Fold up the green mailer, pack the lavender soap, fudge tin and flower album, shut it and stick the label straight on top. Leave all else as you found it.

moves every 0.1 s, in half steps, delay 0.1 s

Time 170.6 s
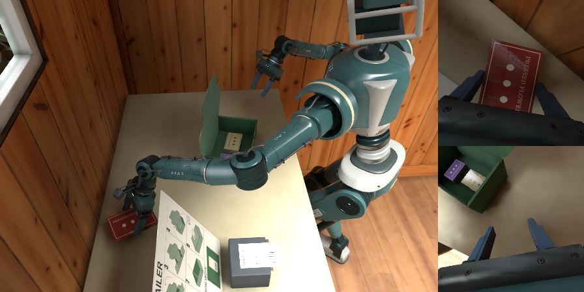C543 R536723574452582468444500583060e628705616 L430738428461590483461500592094e520666408

L585482575501560498500e559490454
L590482571501564498500e562490458
L599482557501568498500e567484460
L604480547500572500500e580486458
L608478531500574500500
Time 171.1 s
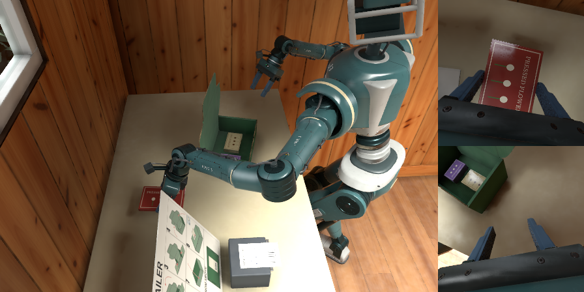C543 R536724574452582468444500583060e628705616 L454733445458591507517500599094e537662397

L611478521501578498500
L614478509501580498500
L615480503500580500500e594494479
L613480504500578500500e586504486
L611480516500578500500e572506492
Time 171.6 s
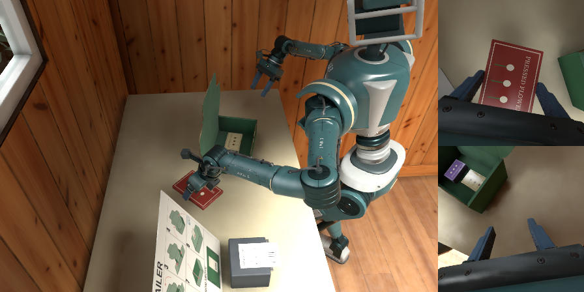C543 R536723574452582468444500583060e628705616 L484727448472591532576500564094e561660390

L601480540501576498500e540504496
L585484566501568498500e505504498
L560490589500554500500e462504503
L538494605500540500500e429506507
L519496613501526498500e400510516
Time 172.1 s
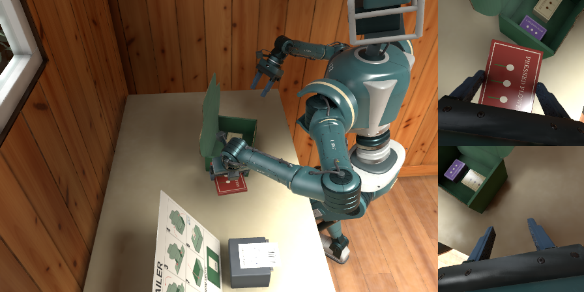C543 R536723574452582468444500583060e628705616 L506723464495591542599500512094e559661390

L508498616501520498500
L506500615500518500500
L506498615500516500500
L506498615502516501500
L503500616502516501500
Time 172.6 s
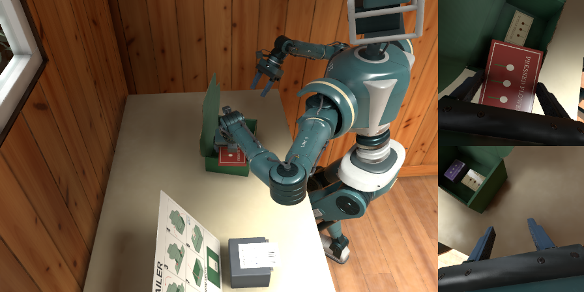C543 R536723574452582468444500583060e628705616 L508723494503591542600500494094e527664403

L503506612502516501500
L505516604500514500500
L503544573500510500500
L501570538
L499584511
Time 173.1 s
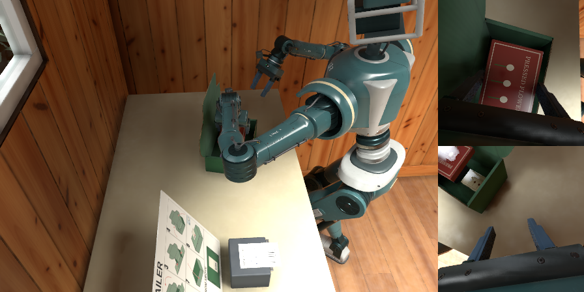C543 R536723574452582468444500583060e628705616 L510727518508591541598500482094e509669421

L500580500502500501500
L500560496
L499538497500500500512
L498518499
hold
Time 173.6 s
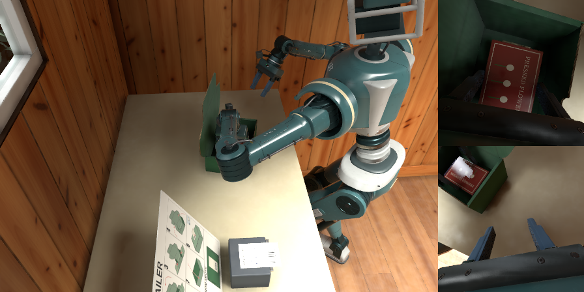C543 R536723574452582468444500583060e628705616 L510745519508591542598500481104e506674425

hold
hold
hold
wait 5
L498486499
L500468500
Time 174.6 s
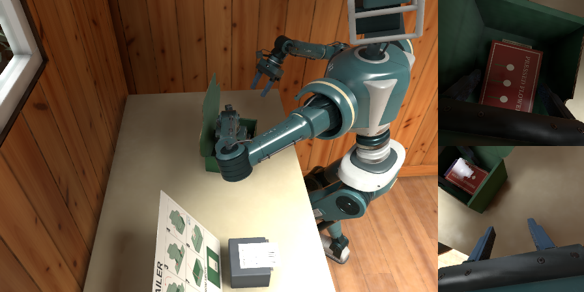C543 R536723574452582468444500583060e628705616 L509745519508591541598500481106e507673425

L500440500
L503418499500500500460
L513414488500500500460
L524426479500502500460
L527452473500502500466
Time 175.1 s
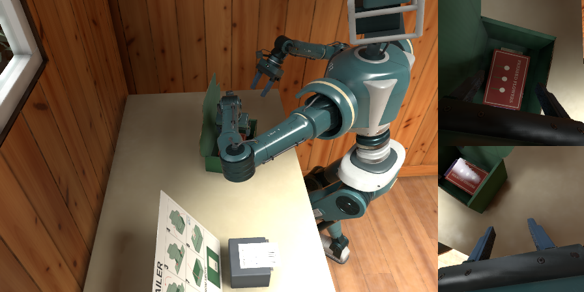C543 R536723574452582468444500583060e628705616 L512726517508591542598500481085e510669419

L525476477
L515494488
hold
hold
hold
L501500498
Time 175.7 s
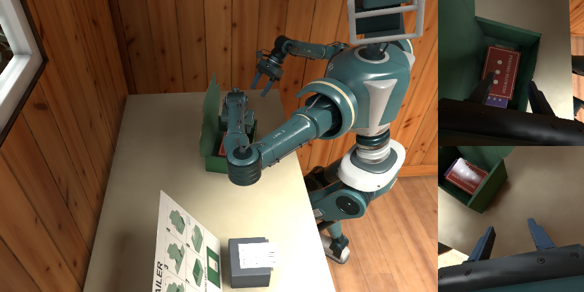C543 R536723574452582468444500583060e628705616 L515723514508591541598500481060e512667416

hold
hold
hold
B499500503
B498501513
B495501528
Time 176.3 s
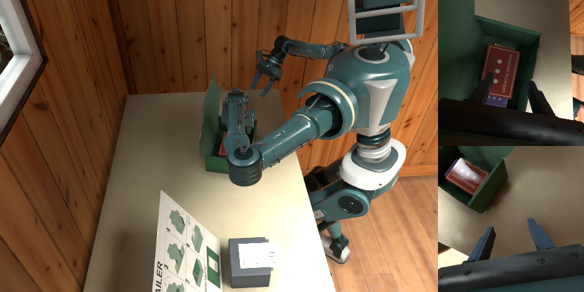C543 R535723572453582467443500582060e627705616 L515723512508591541598500482060e514667414

L498500499 B493502543
B490502555
B489503565
B488503571
B487503575
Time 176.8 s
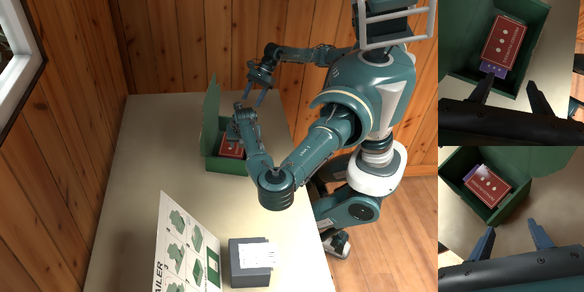C543 R526723550460582458427500569060e606705611 L518723486499591542600500503060e537667391

B487503576
B487503574
B488502567
B490502557
B492502546
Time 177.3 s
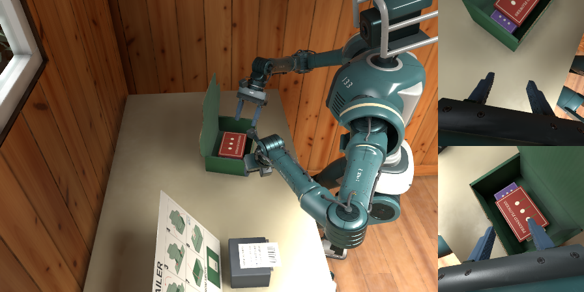C543 R521723520472582450412500548060e583705599 L529723456488591541596500528060e571667369

B495502533
B497501518
hold
hold
hold
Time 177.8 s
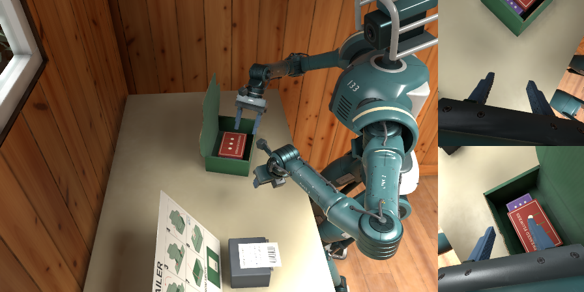C543 R521723512475582448410500543060e578704596 L533723450486591540594500534060e581667364

hold
hold
R500498513500500500480 L492492507498508499480
R497496532500498500500 L479480514498516499500
R493492562501496498500 L460464525494530499500
R491490588503494499500 L442450535491540500500
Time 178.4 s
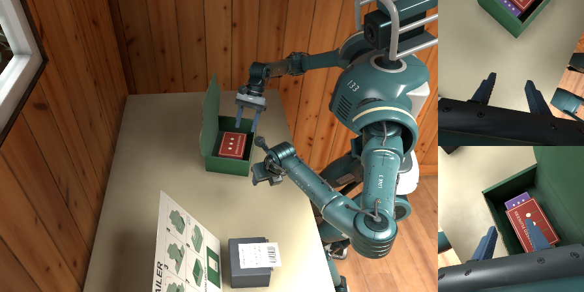C543 R520723517476582448409500542043e580703600 L530720451489591540597500526045e573668367

R487488608503492499500 L418450541491540500500
R488486620503492499500 L401458539494532499500
R485484622503492499500 L390470536496526500500
R478482621503490499500 L384478533497520501500e415490578
R468478619504488497500 L383482530498518499500
